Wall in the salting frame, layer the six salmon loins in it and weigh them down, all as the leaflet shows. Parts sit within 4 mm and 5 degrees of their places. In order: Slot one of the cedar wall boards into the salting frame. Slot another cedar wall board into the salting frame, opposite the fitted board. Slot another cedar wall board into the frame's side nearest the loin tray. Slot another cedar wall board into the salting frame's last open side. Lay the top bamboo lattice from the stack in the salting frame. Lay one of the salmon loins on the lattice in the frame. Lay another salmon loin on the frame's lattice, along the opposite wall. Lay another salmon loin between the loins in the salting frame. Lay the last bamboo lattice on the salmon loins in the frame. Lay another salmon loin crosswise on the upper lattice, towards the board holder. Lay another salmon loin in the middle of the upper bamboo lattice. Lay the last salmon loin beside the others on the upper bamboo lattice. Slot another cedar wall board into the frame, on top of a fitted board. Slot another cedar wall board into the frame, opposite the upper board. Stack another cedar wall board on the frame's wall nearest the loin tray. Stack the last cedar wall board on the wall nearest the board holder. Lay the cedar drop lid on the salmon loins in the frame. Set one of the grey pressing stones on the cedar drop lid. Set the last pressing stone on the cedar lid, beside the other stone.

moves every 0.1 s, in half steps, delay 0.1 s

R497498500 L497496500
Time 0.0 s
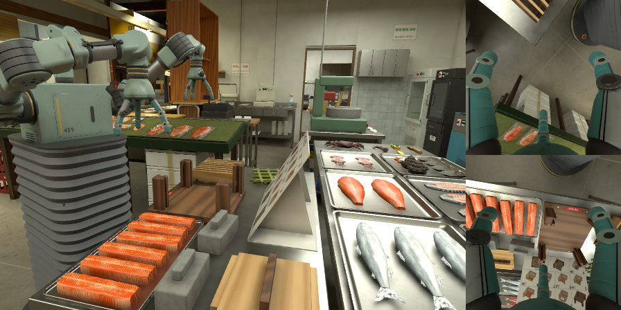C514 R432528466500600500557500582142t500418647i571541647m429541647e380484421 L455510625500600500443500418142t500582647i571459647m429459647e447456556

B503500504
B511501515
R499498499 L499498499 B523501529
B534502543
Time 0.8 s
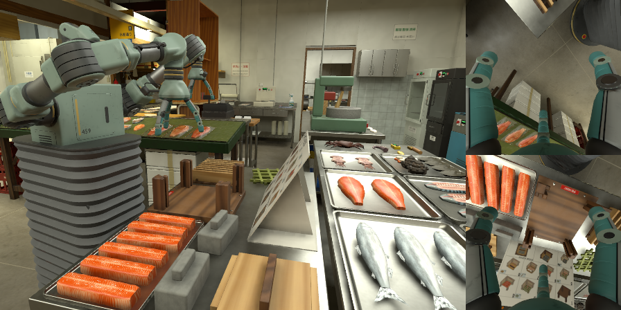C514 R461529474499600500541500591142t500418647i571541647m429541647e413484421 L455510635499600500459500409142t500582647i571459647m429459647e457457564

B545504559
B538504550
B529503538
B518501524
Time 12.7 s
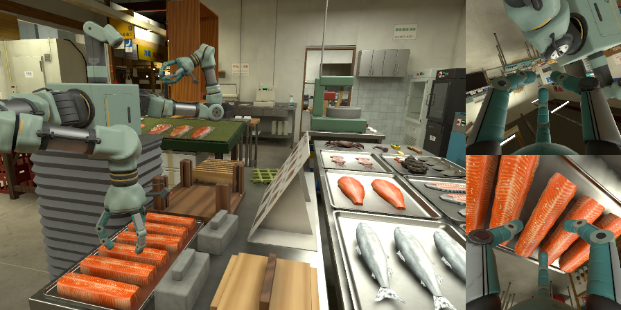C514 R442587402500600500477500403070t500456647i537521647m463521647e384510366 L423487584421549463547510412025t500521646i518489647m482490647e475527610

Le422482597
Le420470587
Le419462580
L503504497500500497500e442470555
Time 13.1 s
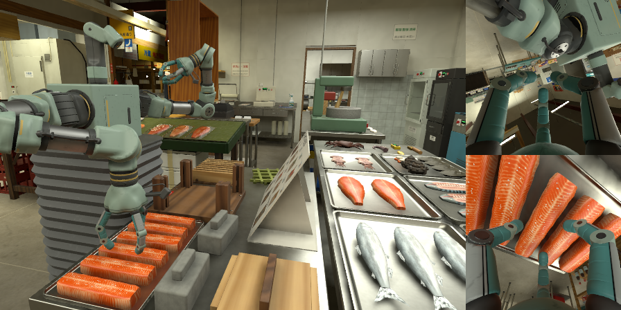C514 R442587402500600500477500403070t500456647i537521647m463521647e384511366 L423487584421549463547510412025t500521646i518489647m482490647e462524627

L511520491498502490500e481494518
L527542482498506482500e529522475
L547564470497510470500e564544439
L554576465497512465500e572550425
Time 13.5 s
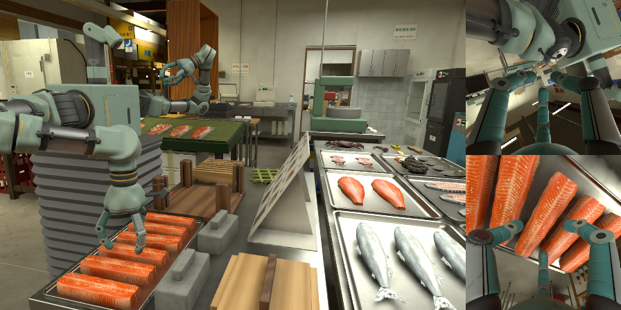C514 R442587402500600500477500403070t500456647i537521647m463521647e384511366 L425490583423552464546507412025t500521646i518489647m482490647e456521633

L548568465497512468500e539526457
L537554471497510473500e480488522
L529548477499508477500e453462549
L527550482499508477500e450464552
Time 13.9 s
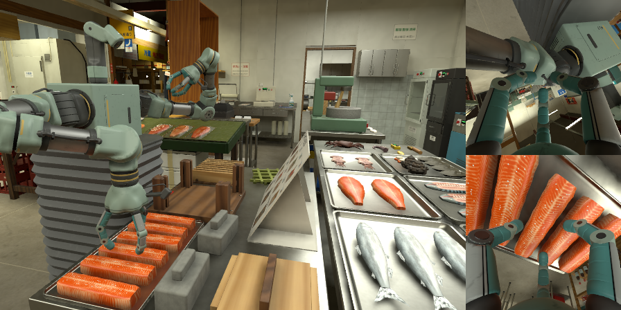C514 R442587402500600500477500403070t500456647i537521647m463521647e384510366 L435502577431564468541498409025t500521646i518489647m482490647e463526626

L540564474497512470500e466464531
L555584464498518463500e477464522
L566596457500522459500e487468515
Re504502501 L569604454501522457500e496472504
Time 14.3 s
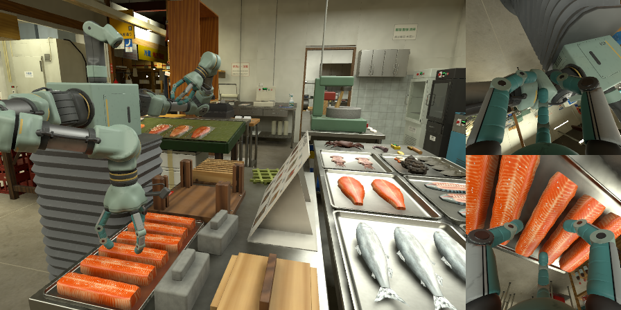C514 R442587402500600500477500403070t500456647i537521647m463521647e384510366 L441513573439574471534492406025t500521646i518489647m482490647e456520633

L569602454501524457500e510484495
L567602456502524456500
L567604456504526457500
L569602454504526457500
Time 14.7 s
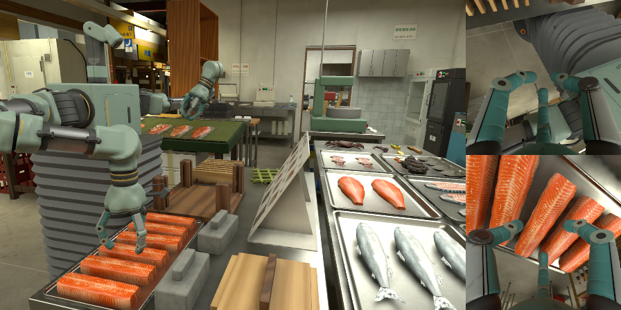C514 R442587402500600500477500403070t500456647i537521647m463521647e384511366 L453531566455587480518487403025t500521646i518489647m482490647e457517633

L570604453505526459500
L569604454507528460500
L569604454510528460500
L567602456511528461500
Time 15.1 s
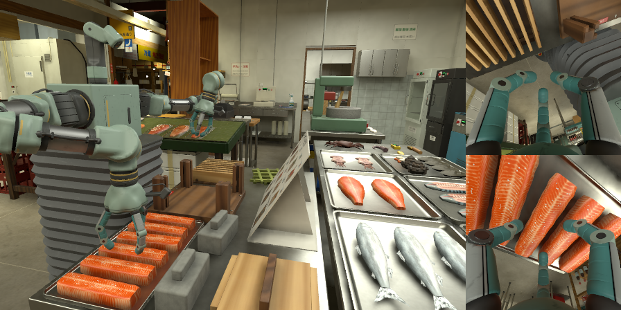C514 R442587402500600500477500403070t500456647i537521647m463521647e384511366 L466549559473596488500488401025t500521646i518489647m482490647e463520627

L563598458511526464500
L559594462511524467500
L543588471507518474500
L529582480505512483500
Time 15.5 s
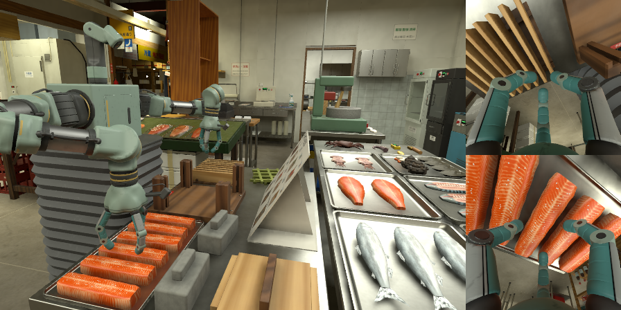C514 R442587402500600500477500403070t500456647i537521647m463521647e384511366 L478566552492600497482496402025t500521646i518489647m482490647e469525620

L512574492502506491500
L504562498
L500540500500502497500
hold
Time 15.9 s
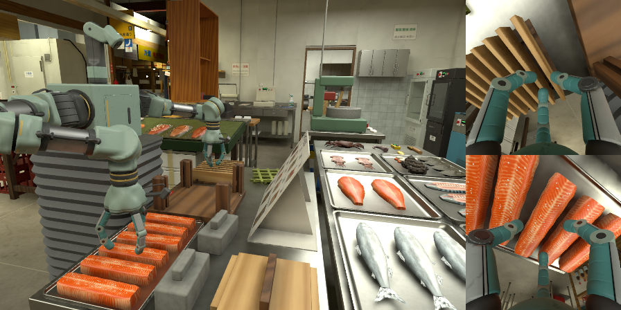C514 R442587402500600500477500403070t500456647i537521647m463521647e384511366 L482579549499600500477500403025t500521646i518489647m482490647e470531617

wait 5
L499496501
hold
hold
L500512500e498516496
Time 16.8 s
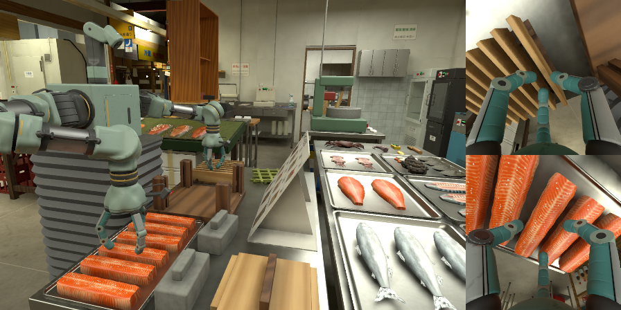C514 R442587402500600500477500403070t500456647i537521647m463521647e384511366 L482581549500600500476500403025t500521646i518489647m482490647e469532617

L497526500501498499500
L497538500
L499538501
L499528501
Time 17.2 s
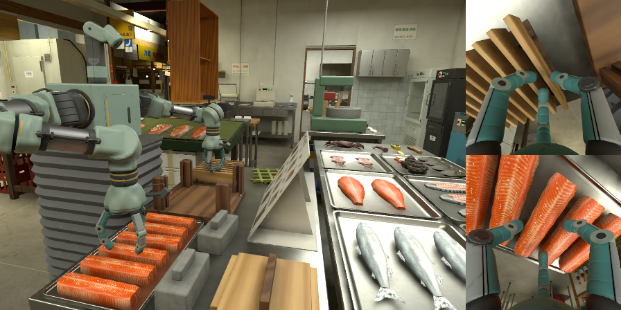C514 R442587402500600500477500403070t500456647i537521647m463521647e384511366 L482585549500600501477501403025t500521646i518489647m482490647e469535617

L499514501500500500500
hold
Lt500496500i497502500m503502500
L497498500t500495500i496503500m504503500
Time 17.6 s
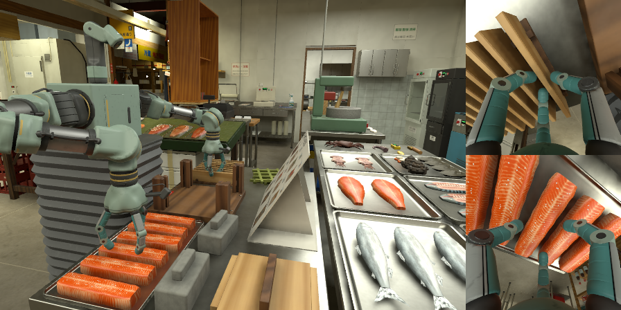C514 R442587402500600500477500403070t500456647i537521647m463521647e384511366 L482588549500600501477501403025t500521646i518489647m482490647e468537617

Li496503500m504503500
Lt500495500i495503500m505503500
Lt500495500i496502500
Lt500496498i494503497m506504497
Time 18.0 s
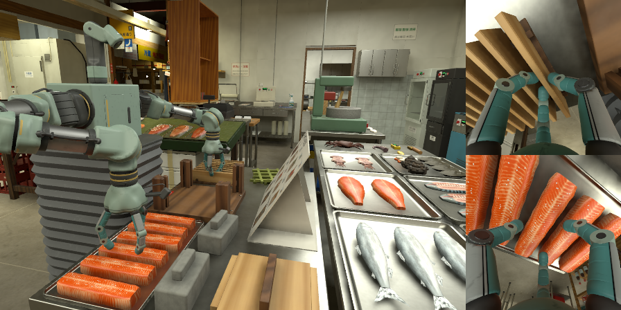C514 R442587402500600500477500403070t500456647i537521647m463521647e384511366 L482588549500600501477501403016t500517647i514492647m486492647e468537617

Lt500486492i483511488m517511488
Lt500479487i475516480m525516480
Lt500480488i482513486m519514485
Lt500478487i484514487
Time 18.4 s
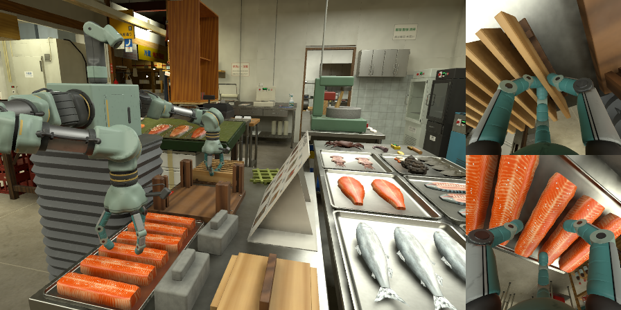C514 R442587402500600500477500403070t500456647i537521647m463521647e384511366 L482589549500600501477501403004t500515646i506494643m494494643e468537617

Lt500478486i484515486m517515486
Lt500477485m517516485
Li484516485
hold
Lt500476485i483517484m517517484
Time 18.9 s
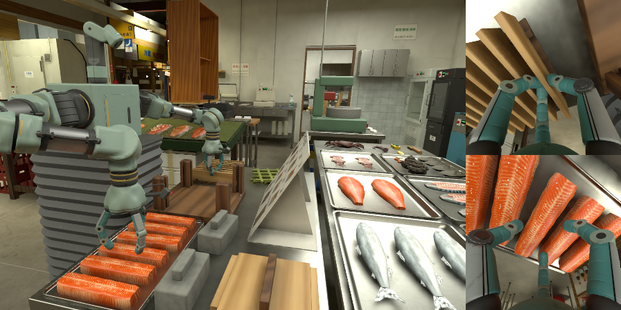C514 R442587402500600500477500403070t500456647i537521647m463521647e384511366 L482589549500600501477501403004t500514645i506494643m494494643e468537617

L500484500t500475483i482518483m518518483
L500462500
L497436500500498500500
L497412500500496500500t500475484i483519483
L499402499500488500500m518519483
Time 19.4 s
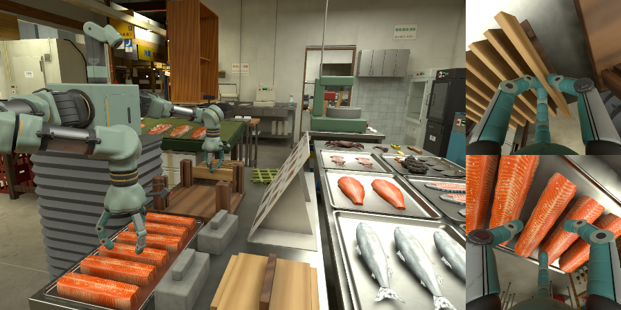C514 R442587402500600500477500403070t500456647i537521647m463521647e384511366 L482584549500600501477501403004t500514645i505494643m494494643e469535617

L503402494499474501500m517519483
L508412485499460501500
L516422477497452503500
L525434463497450500500t500474483i484519484m516519484
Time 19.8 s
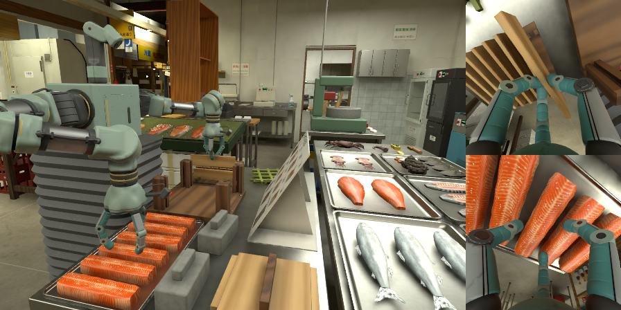C514 R442587402500600500477500403070t500456647i537521647m463521647e384511366 L482569548500600500489500401004t500514645i506495643m494494643e472526615

L533446449497450500500
L538456437497450500500e541478434
L539464427496450502500e541474426
L537470420496450502500i485520485m515520485e539474422
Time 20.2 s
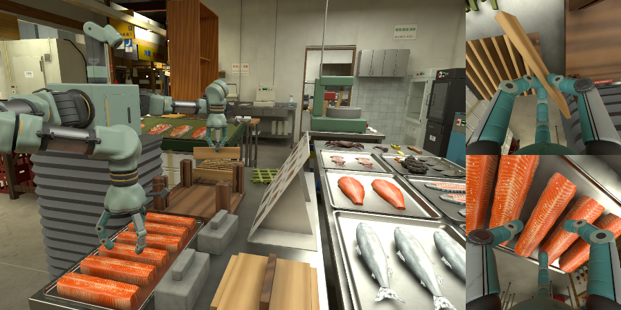C514 R442587402500600500477500403070t500456647i537521647m463521647e384511366 L487560542500600499514499401004t500514645i506495643m494494643e478522607

L533474416496450502500e537478415
L527478414499450501500e535480418
L524480411499450501500e531486412
L523480410497450500500t500473482i487520485m514520485e527488414
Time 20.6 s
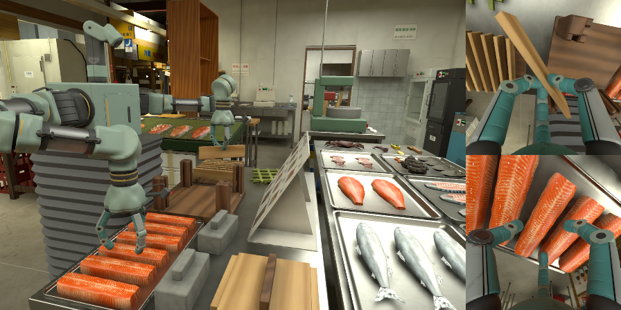C514 R442587402500600500477500403070t500456647i537521647m463521647e384510366 L494555526499600497545498411004t500515645i506495643m494495643e484518594

L521480408496450502500e523486415
L520482410496450502500e520484413
L517484410497450503500i487520486m513520486
L516484412497450503500
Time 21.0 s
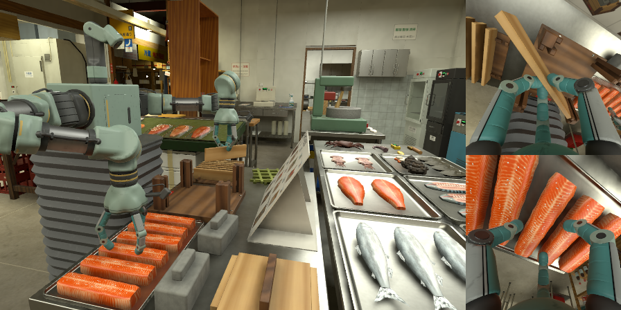C514 R442587402500600500477500403070t500456647i537521647m463521647e383511366 L497552511499600495569497428004t500515645i506495643m494495643e488515580

Re507500501 L516488412497450503500e508488415
L516492417497450503500t500473481i488520486m512520486
L515498421497450503500
L513506433497454503500t500472481i489520487m511520486
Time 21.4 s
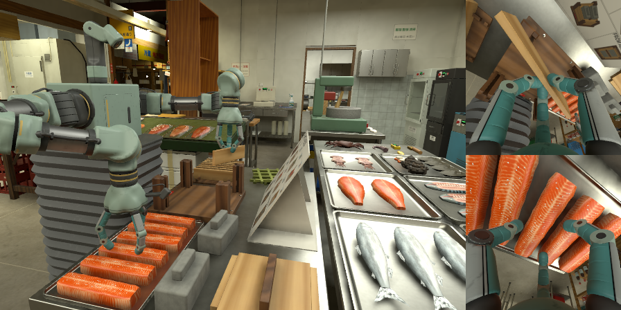C514 R442587402500600500477500403070t500456647i537521647m463521647e384511366 L500550496498600494587499450004t500515645i506495643m494495643e490513565

L508514447497458503500
L506516467497468503500
Li490521487m510520487
L501502496499492499500
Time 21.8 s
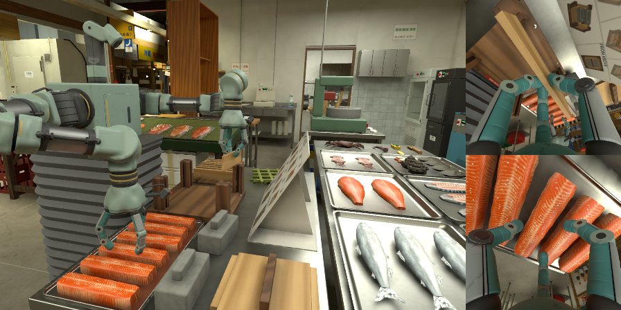C514 R442587402500600500477500403070t500456647i537521647m463521647e384511366 L502552485497600492596500473004t500515645i506495643m494495643e489515556

L499498501
Li491521488m509521488
hold
hold
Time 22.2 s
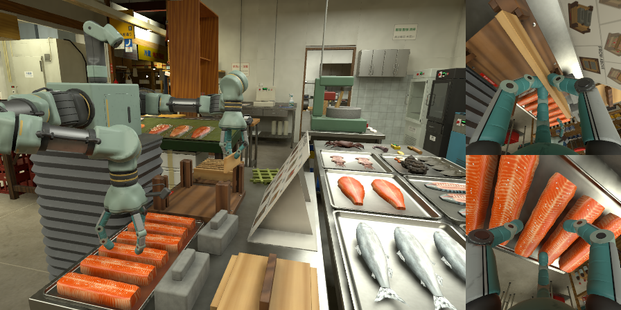C514 R442587402500600500477500403070t500456647i537521647m463521647e384511366 L503553485498600492597500477004t500515645i506496643m494495643e489516555

L494504503
L493512505
L493522505501500499500
L496526504
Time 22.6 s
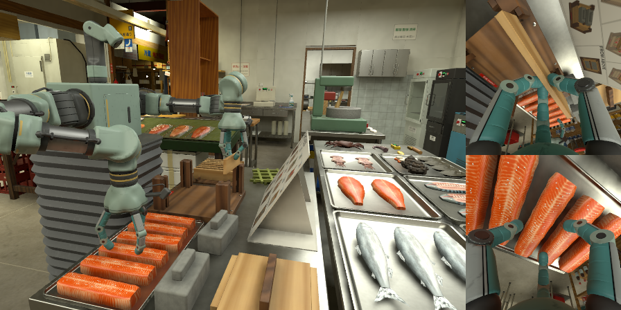C514 R442587402500600500477500403070t500456647i537521647m463521647e384511366 L502554485498600492597500477004t500515645i506496643m494496643e489517555

L498524509
L499518513
L501514511504500498500t500471480i491520488
L499514507507500498500
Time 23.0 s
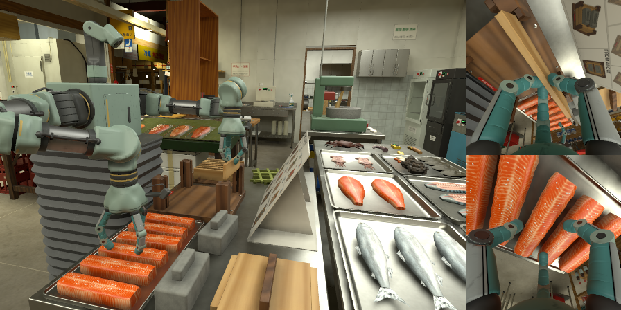C514 R442587402500600500477500403070t500456647i537521647m463521647e384511366 L502558486499600492597499477004t500515645i506496643m494496643e489520556

L499514501508500497500e499490489
L499516501507500498500e501488484
L499526499508500497500e499490486
L497538497510500498500
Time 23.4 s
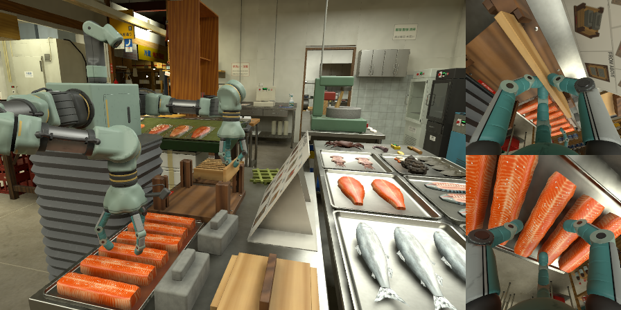C514 R442588402500600500476500403070t500456647i537521647m463521647e384511366 L502561485500600497597499476004t500515645i506496643m494496643e489519555

L497558497
L497576497
L497592500t500475485i477515479m524515479
L497596500
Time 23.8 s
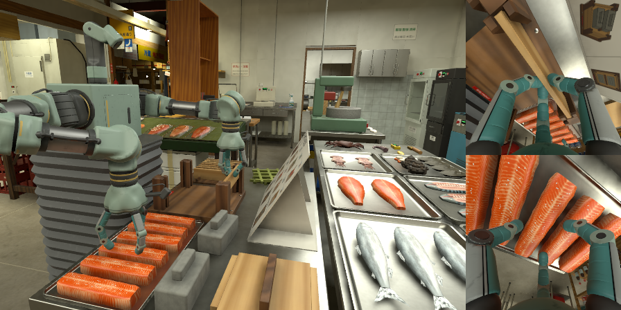C514 R442587402500600500477500403070t500456647i537521647m463521647e384511366 L502571485501600501597500476004t500515645i506496643m494496643e489521553

L499580501
L499558501t500481489i482512485m518512485
L497530503t500493497i494505496m506505496
Lt500501500i501500500m499500500
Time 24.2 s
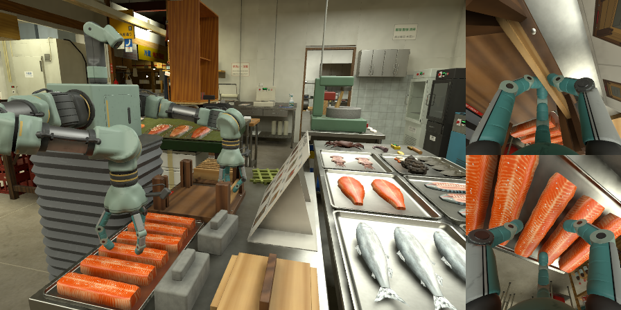C514 R442587402500600500477500403070t500456647i537521647m463521647e383511366 L502585485501600501597500476004t500515645i505495643m495495643e488531553

Lt500502500i502499500m498499500
Lt500503500i503499500m497499500
Li502499500m498499500
L499498501
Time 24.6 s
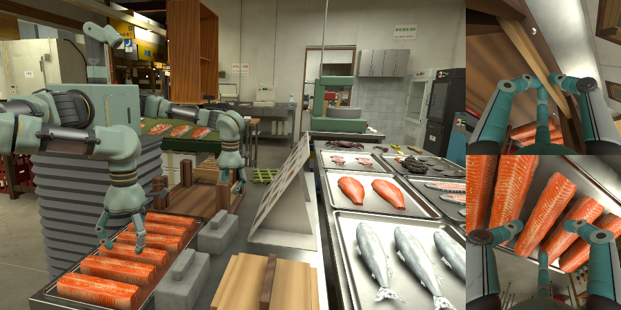C514 R442587402500600500477500403070t500456647i537521647m463521647e383511366 L502586485501600501597499476010t500519646i508493643m492493644e488532553

hold
Li505498501m494498501
Li507497502m493497502
Lt500501500i507498502m493498502
Lt500501501i505498502m495498502
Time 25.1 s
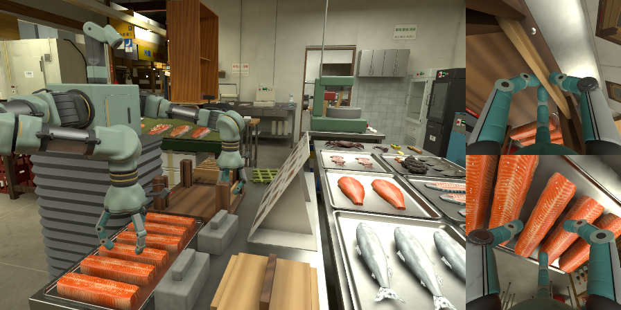C514 R442587402500600500477500403070t500456647i537521647m463521647e383511366 L502586485501600501597499476016t500519646i512491644m487491645e488532553

hold
hold
L497478503500502500500
L496458504500506500500i501500500
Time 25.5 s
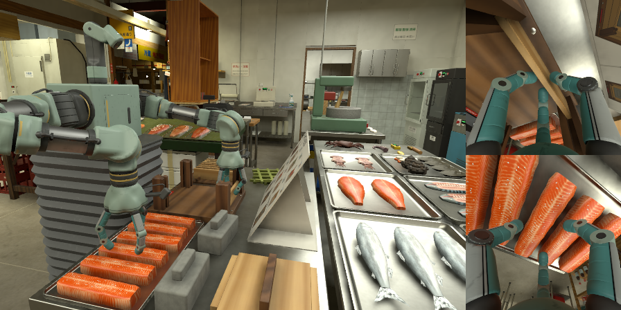C514 R442587402500600500477500403070t500456647i537521647m463521647e383511366 L502586485501600501597499476024t500520647i517490646m483490646e488532553

L491444516500520500500
L484448529500534500500
L475460548500546500500
L469472561500550500500
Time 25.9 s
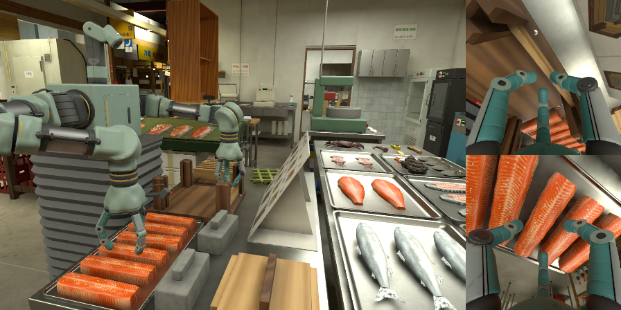C514 R442587402500600500477500403070t500456647i537521647m463521647e383511366 L500578487501600501594499465024t500520647i517490646m483490646e489527555

L465484571499550501500e502490566
L462492577500550503500e498498574
L461498581500550503500
L458500584501550501500
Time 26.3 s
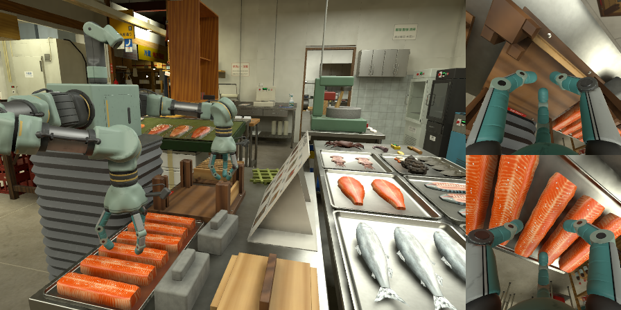C514 R442587402500600500477500403070t500456647i537521647m463521647e383511366 L495575498501600500580499439024t500520647i518490646m483490646e489524566

L459504587501550501500
L460504588500550500500
L464504589500550500500
L467504589500550500500
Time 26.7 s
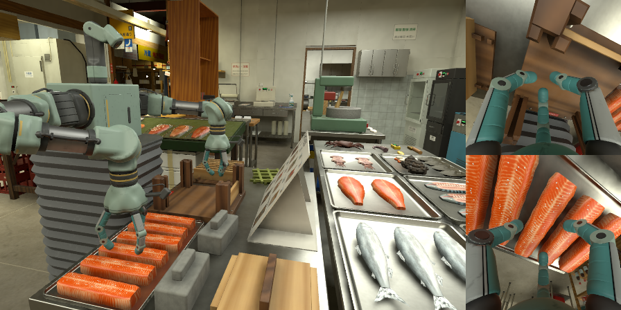C514 R442587402500600500477500403070t500456647i537521647m463521647e383511366 L489576512501600500559500419024t500520647i518490646m483490646e487523580

L473504592501550501500
L476504592501550501500
L483504593501552501500
L486506593500552503500t500501500m499500500
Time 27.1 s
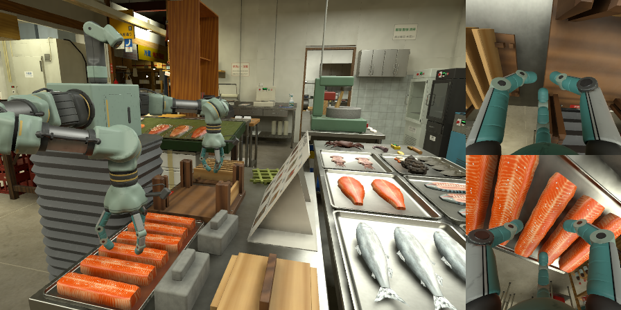C514 R442587402500600500477500403070t500456647i537521647m463521647e383511366 L484577527501600500533500406024t500520647i518490646m483490646e483521595

L493506594499550501500
L496508594499550501500
L499508593500550500500
L498508591500550500500
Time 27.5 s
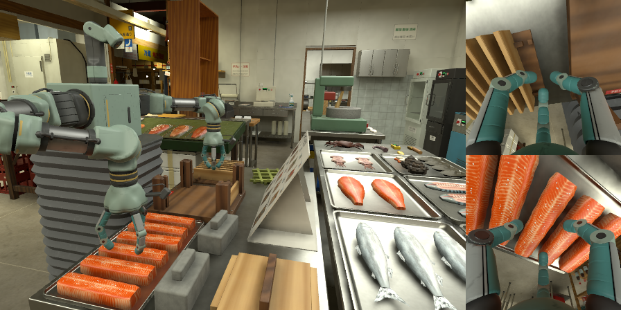C514 R442587402500600500477500403070t500456647i537521647m463521647e383511366 L483579542500600500504500400025t500521647i518490646m482490646e476519611

L499510578500544500500
L497512562500536500500
L499510540500524500500
hold
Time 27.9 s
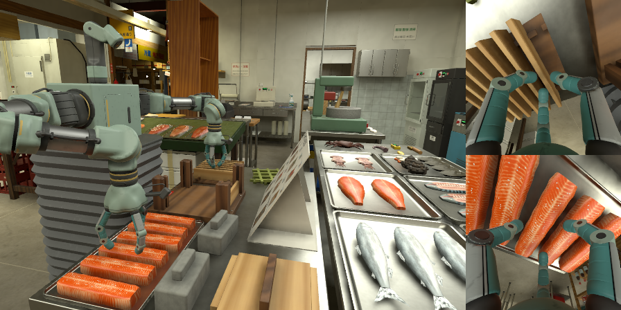C514 R442587402500600500477500403070t500456647i537521647m463521647e383511366 L483581555500600500480500402025t500521647i518490646m482490646e467517622

hold
hold
hold
L499512499503500500500
L499528499
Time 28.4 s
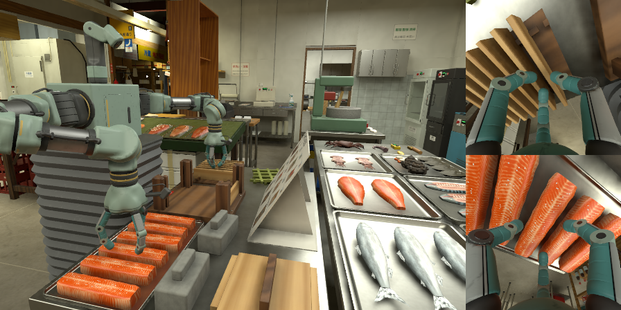C514 R442587402500600500477500403070t500456647i537521647m463521647e384511366 L484581556500600500476500403025t500521647i518490646m482490646e465517624

L497540500503498500500
L497540500
L497528500
hold
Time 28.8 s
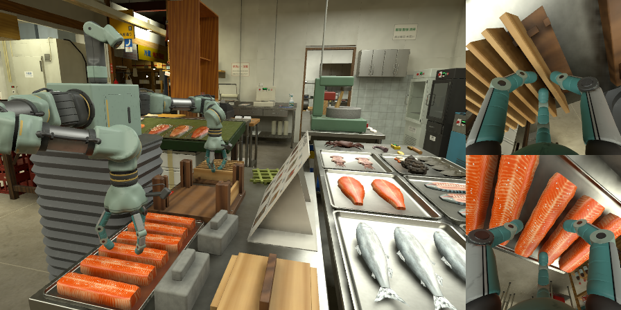C514 R442587402500600500477500403070t500456647i537521647m463521647e384511366 L484587556500600501477501403025t500521647i518490646m482490646e466520623

L499502501
Lt500496500i497502500m503502500
Lt500495500m504502500
L499498499t500495500i496502500m504502500
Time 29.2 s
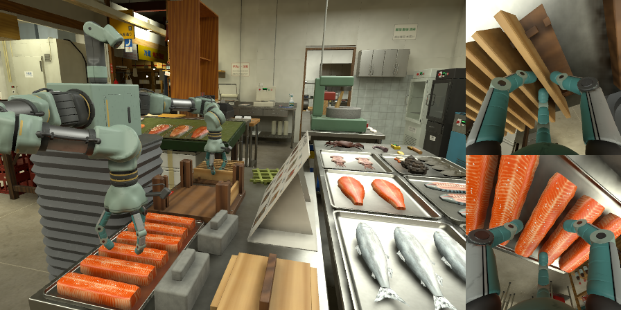C514 R442587402500600500477500403070t500456647i537521647m463521647e384511366 L484589556500600501477501403024t500520647i517490646m482490646e466521623

Lt500495500i496502500m504502500
Lt500495500i496502500m504503500
Lt500499500i500501500m501501500
Lt500490494i489507493m512508492
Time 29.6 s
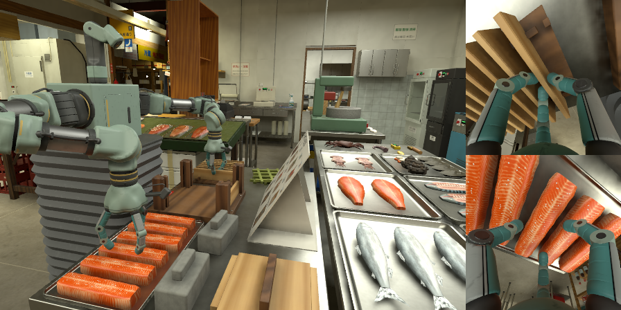C514 R442587402500600500477500403070t500456647i537521647m463521647e384511366 L484589556500600501477501403015t500515647i513492647m486492647e466521623

Lt500481489i479513485m522514484
Lt500479487i478514483m522514483
Lt500478487i483514487m516514487
Lt500477486i484514487m515514487
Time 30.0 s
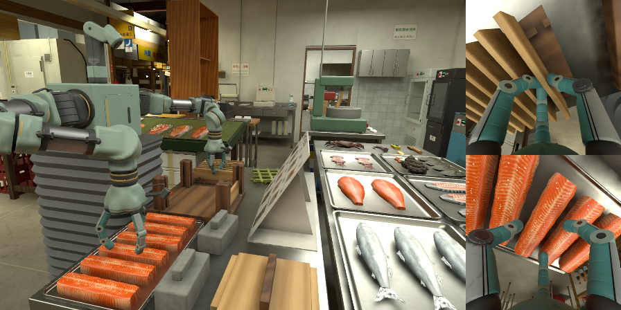C514 R442587402500600500477500403070t500456647i537521647m463521647e384511366 L484589556500600501477501403005t500514646i506494643m494493643e466521623

Lt500477485i484515486m516515486
Li484516486m516516486
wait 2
L499474501t500476484i484518485m516518485
L499448501t500475484
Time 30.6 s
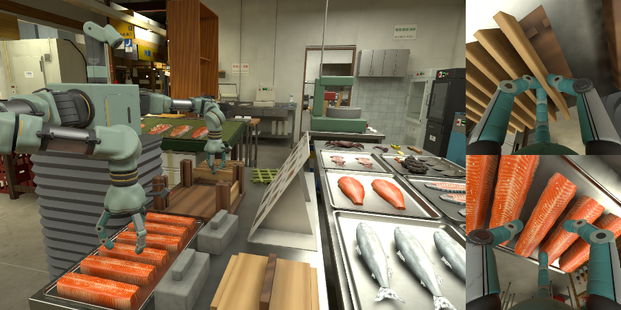C514 R442587402500600500477500403070t500456647i537521647m463521647e384511366 L484589556500600501477501403004t500514646i506494643m494493643e466521623

L499418501500498500500
L497404500500494500500
L494400497500480500500
L493402493499466501500i485519485m515518486
